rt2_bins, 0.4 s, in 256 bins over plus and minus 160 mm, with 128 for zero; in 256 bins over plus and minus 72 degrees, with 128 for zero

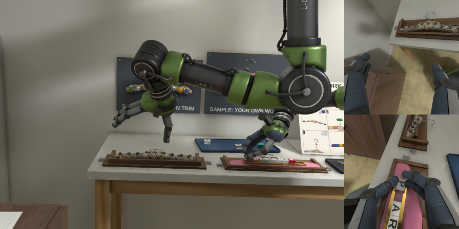R 354 -55 48, 37 64 -68, 91 -41 12, 9, tips 0 -14 145, 12 9 145, -12 14 147. L 415 339 169, 65 -2 -76, -45 -82 -36, 126, tips 0 75 145, 12 -74 147, -12 -74 147. Base. Camera -402 922 422, 75 -63 -20, -64 -77 4

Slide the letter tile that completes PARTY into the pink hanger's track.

0 130 127 125 126 125 128 255 128 128 128 128 128 128 128 128 128 128 128 128 128 128 128 0 128 128 128 128 128 128 128 128 128 128 128 128
